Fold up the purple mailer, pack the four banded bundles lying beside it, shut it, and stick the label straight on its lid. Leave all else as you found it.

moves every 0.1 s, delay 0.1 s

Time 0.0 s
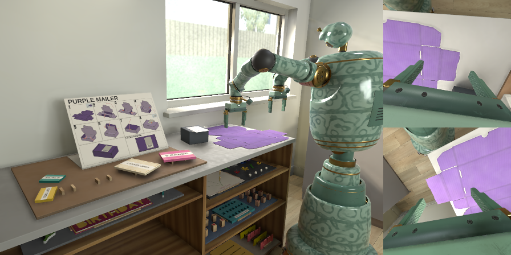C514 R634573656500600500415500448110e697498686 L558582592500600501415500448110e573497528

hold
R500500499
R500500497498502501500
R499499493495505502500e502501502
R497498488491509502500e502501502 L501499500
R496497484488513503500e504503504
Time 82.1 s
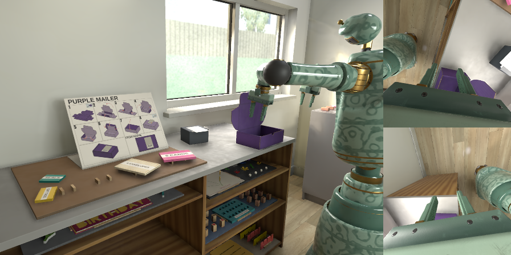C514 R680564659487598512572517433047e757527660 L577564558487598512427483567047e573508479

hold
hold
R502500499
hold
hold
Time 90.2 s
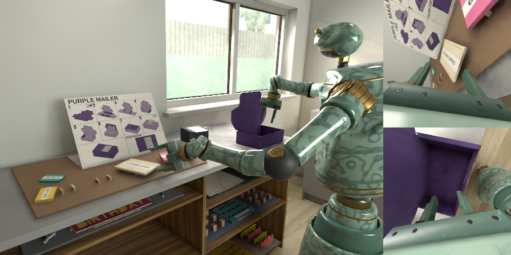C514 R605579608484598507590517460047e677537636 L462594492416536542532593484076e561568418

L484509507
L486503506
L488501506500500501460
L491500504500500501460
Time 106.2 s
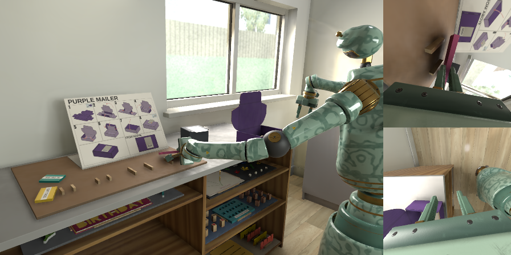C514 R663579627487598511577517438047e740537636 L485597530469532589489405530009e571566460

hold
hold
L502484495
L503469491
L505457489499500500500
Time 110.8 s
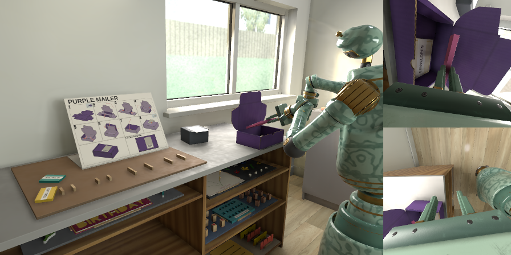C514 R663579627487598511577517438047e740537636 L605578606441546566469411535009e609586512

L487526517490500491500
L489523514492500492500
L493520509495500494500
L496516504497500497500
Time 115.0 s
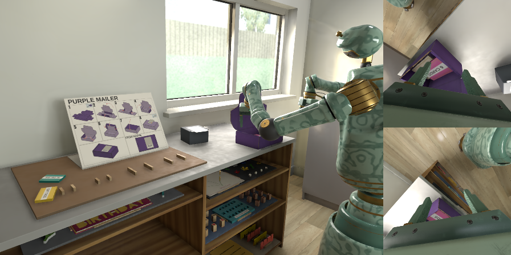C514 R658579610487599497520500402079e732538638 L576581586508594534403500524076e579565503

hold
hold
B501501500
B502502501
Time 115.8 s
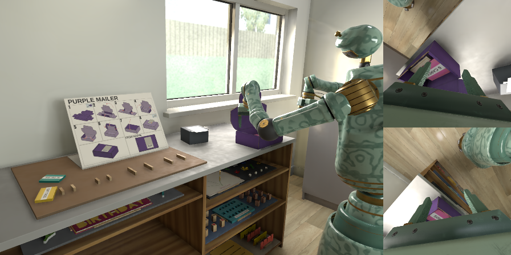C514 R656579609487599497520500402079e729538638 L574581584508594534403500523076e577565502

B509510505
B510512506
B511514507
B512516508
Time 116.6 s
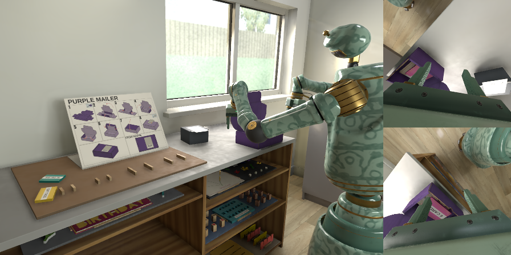C514 R637579604487599496524500403079e709538636 L556581576506594534402500519076e562565493

B518522512
B519524512
B519525512
B520527513
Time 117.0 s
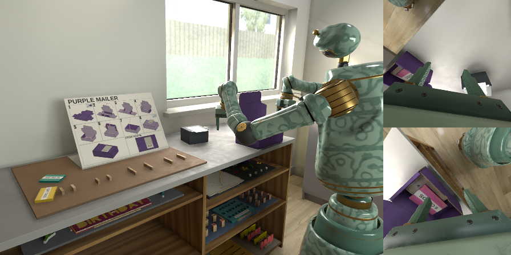C514 R621579599487599496528500404079e692538633 L542581568505594534401500515076e551565486

B521528514
B522528515
B523529515
B524530515
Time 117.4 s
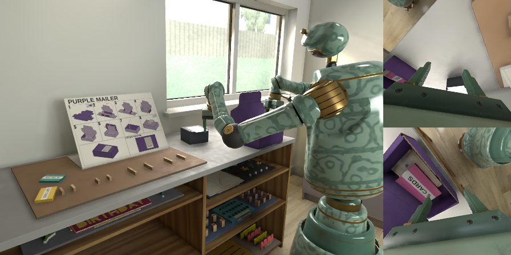C514 R603579592487599495532500405079e672538629 L524581558504594535401500511076e537565476

B524531516
B524532517
B525532516
B526533516
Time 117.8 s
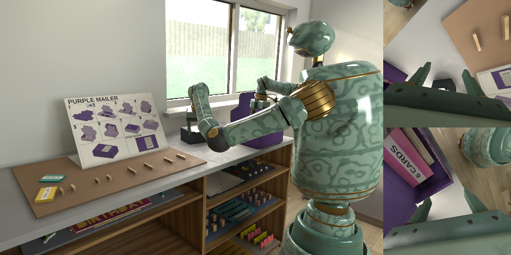C514 R582579583487599495536500407079e649538624 L505581545502594535400500506076e522565465

B526534517
B526534518
B526534518
B526534517
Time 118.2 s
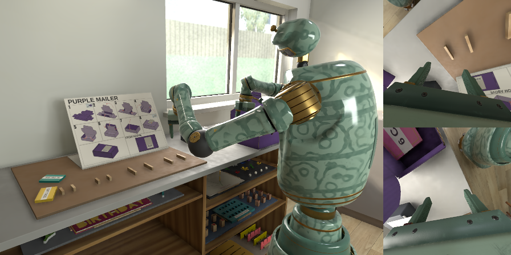C514 R560579573488599494541500409079e625538617 L486581531500594535400500501076e506565451

B526534517
B527534517
B527535518
B527535518
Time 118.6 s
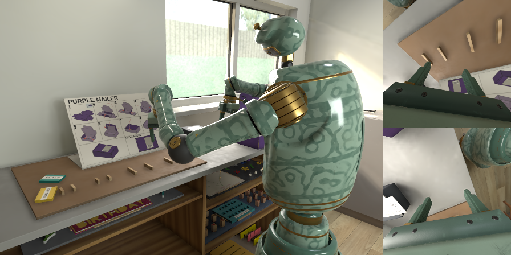C514 R538579561488599494546500411079e601538608 L466581516498594535400500496076e491565437

B526534517
B526533517
B526533517
B525533517
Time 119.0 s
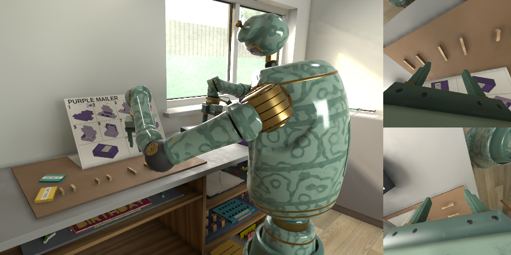C514 R517579548488599493550500414079e578538599 L448581499497594535400500491076e476565422

B525533516
B525532516
B524531516
B523530515
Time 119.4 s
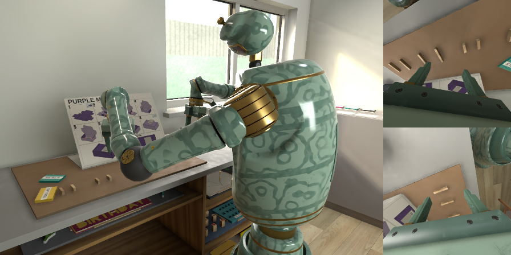C514 R498579535489599492554500416079e556538588 L431581482495594535401500486076e463565406

B522529515
B522528515
B521527514
B521526513
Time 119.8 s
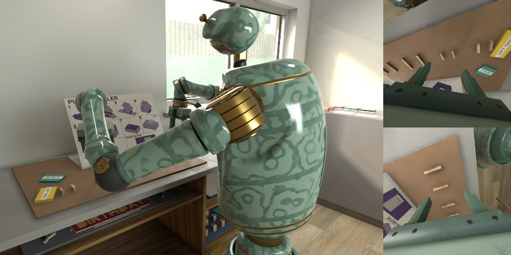C514 R481579522489599492558500419079e536538578 L416581466493594534402500481076e452565392

B520525513
B519524512
B517523511
B516521511
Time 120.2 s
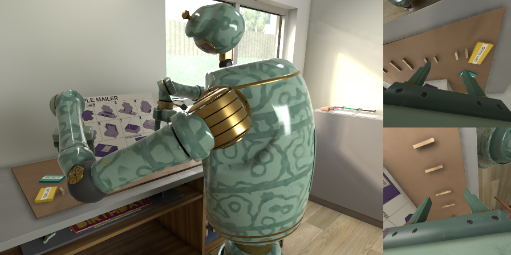C514 R467579510489599491561500421079e520538569 L404581452492594534403500478076e443565379

B515520510
B515518509
B514517509
B512515508
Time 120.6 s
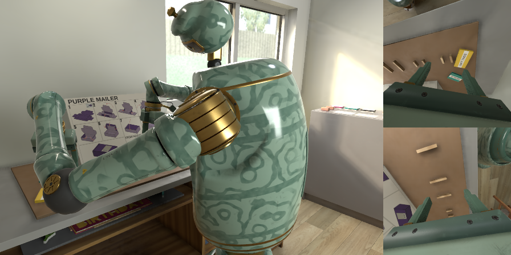C514 R456579501490599491564500423079e507538560 L395581441491594534403500475076e436565369

B510514507
B509512506
B509511506
B508509505
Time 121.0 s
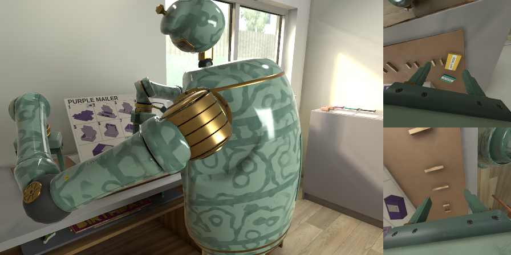C514 R448579494490599491565500424079e498538555 L389581432490594534404500473076e432565362

B506507504
B504506503
B503504502
hold
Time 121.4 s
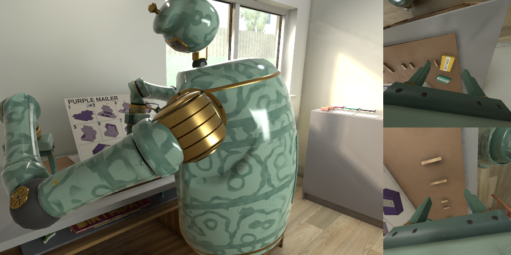C514 R444579490490599491566500425079e493538551 L386581427490594533404500471076e429565357

B501501500
hold
hold
hold
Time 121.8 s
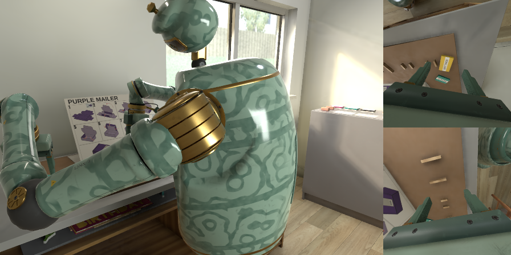C514 R444579489490599491566500425079e493538551 L385581427490594533404500471076e429565357

hold
L495508515500500500494
L489517531
L487522537
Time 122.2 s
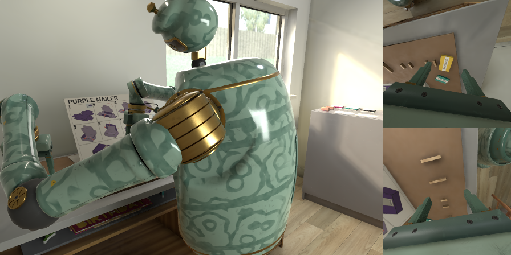C514 R444579489490599491566500425079e493538551 L384582429490594533404500471070e429565359

L488523535500499501500
L492527525500499501500
L495530514
L498522506
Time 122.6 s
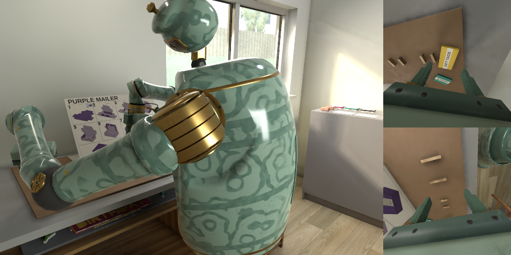C514 R444579489490599491566500425079e493538551 L379593443490594533404500471070e431564373

L500509502
hold
hold
L500500500
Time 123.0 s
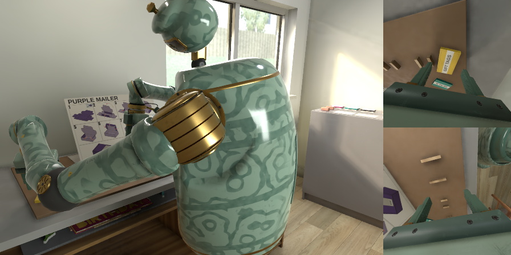C514 R444579489490599491566500425079e493538551 L379599445490594533404500471070e432566375

hold
L500501500
L499508498
L498516496
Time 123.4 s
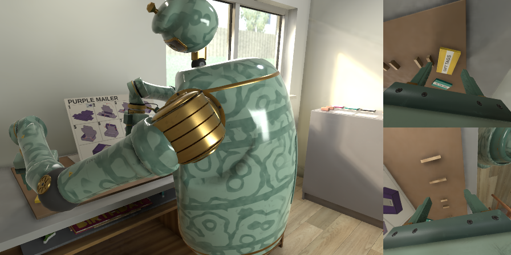C514 R444579489490599491566500425079e493538551 L379599445490594533404500471070e432566375

L498518496
L499515497
L501513499
L501512499
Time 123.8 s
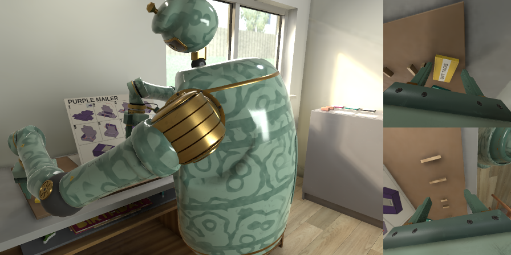C514 R444579489490599491566500425079e493538551 L378607443490594533404500471070e433569374

L500507500
L500507500499499500472
hold
L500507500500500500500
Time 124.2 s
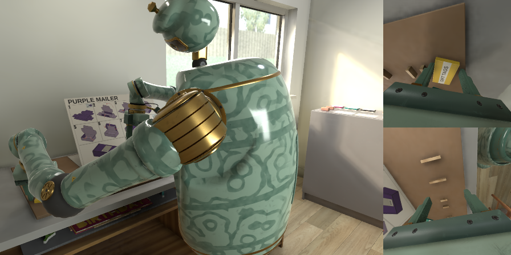C514 R444579489490599491566500425079e493538551 L378608443489594533405500470051e434569374

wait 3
L501507501499500500490
hold
R498500501 L501507501500500500500
hold
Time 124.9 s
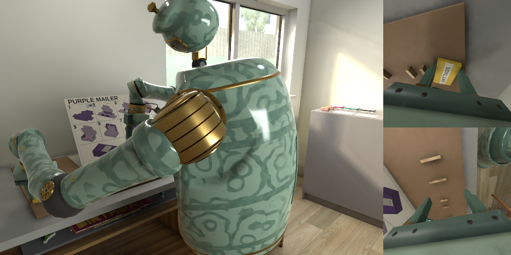C514 R444579489490599491567500425079e493538551 L378608443489594533405500470050e434569374

hold
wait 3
L500497500
L500486500
L500469501
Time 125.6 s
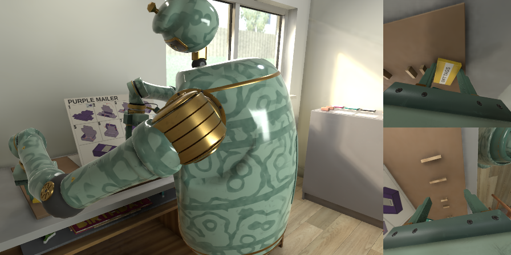C514 R443579489490599491566500425079e493538551 L378608443489594533405500470050e434569374

L502459500
L502457497500499500500
R496500499500501500500 L503461492499497499500
R477501497500506501500 L507468482499493498500
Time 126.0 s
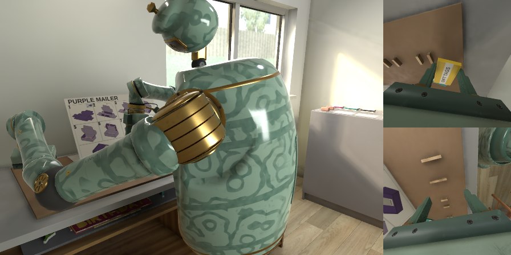C514 R443579489490599491566500425079e493538551 L378593443489594533405499469050e430564373

R455503494499512502500 L512476472498489498500
R440503492499516503500 L516486459498484497500
R435503492499517503500 L519494450497480496500
R434503492500517503500 L522498446497478495500
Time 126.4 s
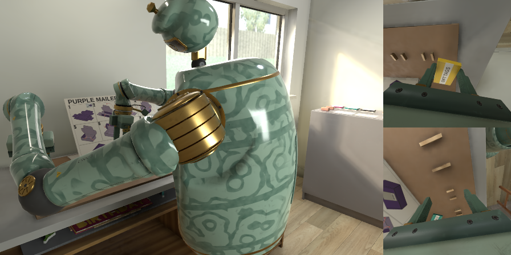C514 R427580487487599491555500416079e481541545 L383582432485595529411500454050e428563363

R433503492500518504500 L524498445497478495500
R432502492499518504500 L524499444496478495500e505490445
R433502493499518504500 L523499444496478494500e508487447
R434503493499518504500 L523498444497477495500e511483447
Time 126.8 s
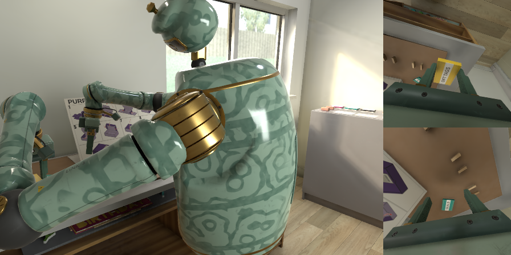C514 R398581484482598494531500405079e463543532 L392580408482596520431502428050e430562339

R436505493500517505500 L524498444497477495500e515480447
R447512494500514504500 L524498444497477495500e518478449
R460522496500511504500 L524498445496478495500e522478452
R477534498500507503500 L524498446496478495500e526479455
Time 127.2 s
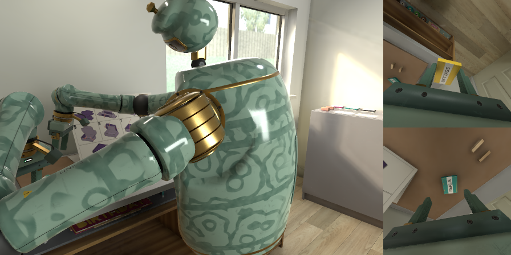C514 R372585481478598498508500400079e448544514 L401579385482598511459502409050e436554317

R491540499 L522497450497479496500
R498529500 L515498468498487497500
R499511501 L507500487499494498500
R500502501 L502500497
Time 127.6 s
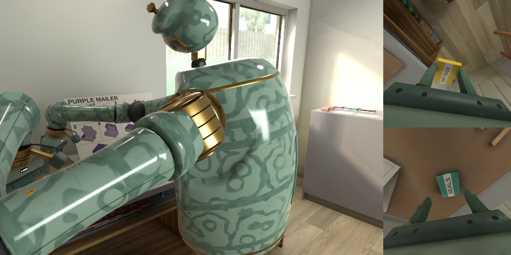C514 R366599481476597499502500400079e447549507 L410579365486599503484500401050e446547301

hold
hold
hold
L500500500
